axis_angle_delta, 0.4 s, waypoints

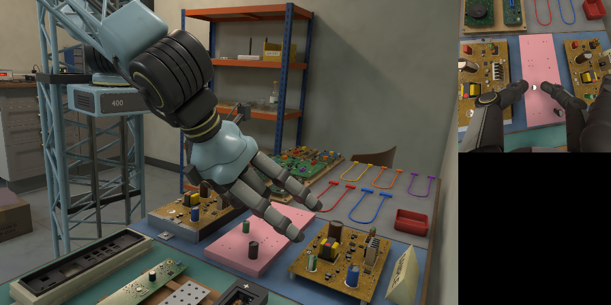R 732 -115 74, 3 57 -82, 100 1 5, 23, tips 0 -24 175, 30 125 157, 0 22 178, -30 124 157. Camera 1084 -544 315, -66 71 -26, 72 69 5

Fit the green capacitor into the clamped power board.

position: 0.1 -0.1 -1.4; rotation: -0.41 -0.76 -0.50 0.4; gripper: 2.3; thumb: 0.0 0.0 0.0; middle: 0.0 0.0 0.0; ring: 0.0 0.0 0.0
